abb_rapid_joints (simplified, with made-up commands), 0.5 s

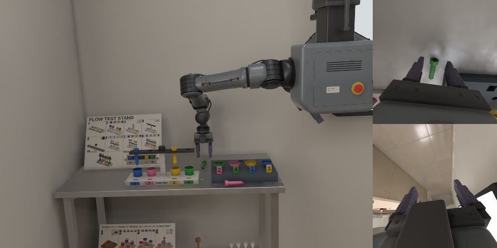R joints 127 -20 -108 117 -72 47 134, 214 -22 255, -11 -57 -81, 98 -18 0, 94. L joints 64 79 -87 95 -68 -7 -87, 381 515 53, 0 0 -100, -21 -98 0, 54. Torso joints 506. Camera -1440 618 606, 98 -1 -20, -2 -100 -5
T_ROB_R: MoveAbsJ [127.3,-20.3,-108.0,116.6,-72.4,46.5,134.5], v10, fine, tool0;
T_ROB_R: g_MoveTo 94.0;
T_ROB_L: MoveAbsJ [64.1,79.2,-87.2,95.5,-67.9,-6.9,-87.1], v10, fine, tool0;
T_ROB_L: g_MoveTo 54.0;
Set_torso [506.0];

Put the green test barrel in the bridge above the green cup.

T_ROB_L: MoveAbsJ [62.9,78.3,-87.7,94.1,-66.1,-7.2,-87.2], v20, fine, tool0;
